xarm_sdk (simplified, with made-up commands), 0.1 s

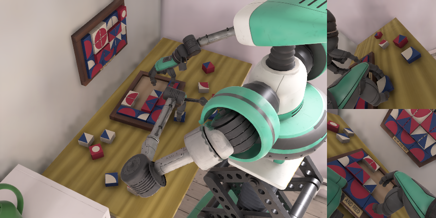R 498 -84 75, 1 0 -100, 89 45 1, 56, tips 15 11 125, 24 82 126, 7 83 126, -10 40 66, -22 39 59. L 365 -23 24, 0 1 -100, -47 88 1, 39, tips 15 -19 124, 23 -73 125, 6 -72 125, -10 -40 59, -21 -40 54. Base. Camera -163 788 1045, 42 -56 -72, -79 -61 1
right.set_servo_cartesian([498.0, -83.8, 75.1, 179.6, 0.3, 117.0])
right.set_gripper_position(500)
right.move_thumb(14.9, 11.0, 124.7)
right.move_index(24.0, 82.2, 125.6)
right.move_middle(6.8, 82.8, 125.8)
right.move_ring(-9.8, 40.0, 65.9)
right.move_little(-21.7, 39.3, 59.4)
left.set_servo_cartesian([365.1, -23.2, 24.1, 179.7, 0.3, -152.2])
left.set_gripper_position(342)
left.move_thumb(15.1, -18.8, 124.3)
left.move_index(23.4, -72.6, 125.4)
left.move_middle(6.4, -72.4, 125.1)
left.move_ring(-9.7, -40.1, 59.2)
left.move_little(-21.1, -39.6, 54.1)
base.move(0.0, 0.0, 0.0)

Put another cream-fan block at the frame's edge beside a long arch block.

right.set_servo_cartesian([459.8, -130.9, 70.7, 180.2, -0.1, 121.0])
right.set_gripper_position(501)
right.move_thumb(15.6, 11.4, 124.8)
right.move_index(24.0, 82.4, 125.6)
right.move_middle(6.8, 82.9, 125.7)
right.move_ring(-9.8, 39.8, 65.9)
right.move_little(-21.3, 39.3, 58.9)
left.set_servo_cartesian([365.3, -23.2, 24.3, 179.7, 0.3, -152.2])
left.set_gripper_position(212)
left.move_thumb(15.8, -32.5, 121.7)
left.move_index(22.9, -66.6, 124.2)
left.move_middle(6.3, -65.5, 123.1)
left.move_ring(-9.8, -40.9, 57.6)
left.move_little(-21.1, -40.6, 52.1)
